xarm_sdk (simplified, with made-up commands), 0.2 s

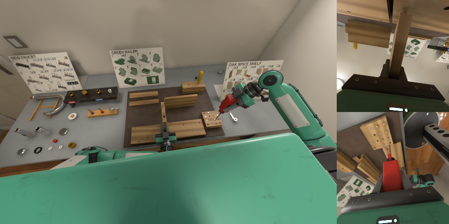R 411 -359 273, 6 50 -86, -99 13 0, 42. L 414 -30 146, 99 -3 -14, 3 100 1, 18. Base. Head -9 58. Camera 119 -12 763, 52 -8 -85, -15 -99 0
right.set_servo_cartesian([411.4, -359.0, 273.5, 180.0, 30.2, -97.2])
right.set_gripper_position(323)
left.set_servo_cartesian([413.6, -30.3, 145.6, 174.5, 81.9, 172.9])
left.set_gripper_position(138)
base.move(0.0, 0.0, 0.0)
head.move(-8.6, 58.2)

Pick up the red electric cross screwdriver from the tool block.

right.set_servo_cartesian([412.3, -359.3, 274.2, 179.9, 30.2, -97.2])
right.set_gripper_position(247)
left.set_servo_cartesian([413.5, -30.2, 134.9, 174.1, 82.0, 172.4])
left.set_gripper_position(0)
base.move(0.0, -0.1, 0.0)
